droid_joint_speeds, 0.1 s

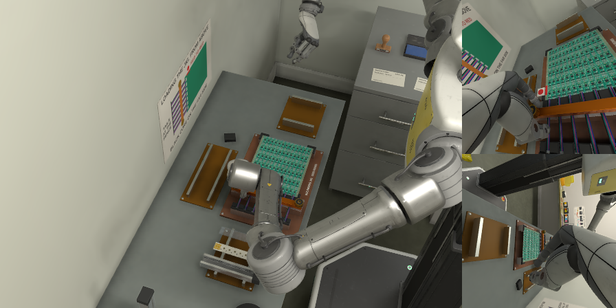R joints 31 87 -45 97 142 -68 -147, 512 -426 211, 48 43 -76, -67 74 0, 3, tips 16 37 135, 17 65 136, 7 47 80, -11 43 71. L joints 54 45 -85 108 47 -36 19, 554 46 70, 0 0 -100, -39 92 0, 21, tips 14 -26 134, 16 -79 136, 7 -47 80, -11 -44 71. Torso joints 820. Base. Camera 318 1043 1465, 17 -62 -77, -96 -28 1

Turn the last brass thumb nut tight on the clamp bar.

[0.01, -0.01, 0.00, -0.01, -0.01, -0.01, 0.00, 0.97, 0.000, 0.000, 0.000, 0.000, 0.000, 0.000, 0.000, 0.000, 0.000, 0.000, 0.000, 0.000, -0.35, 0.02, 0.29, 0.12, -0.51, -0.36, 0.67, 0.81, 0.000, 0.000, 0.000, 0.000, 0.014, -0.003, 0.000, 0.000, 0.000, 0.000, 0.000, 0.000, 0.001, 0.000, 0.000, 0.00]
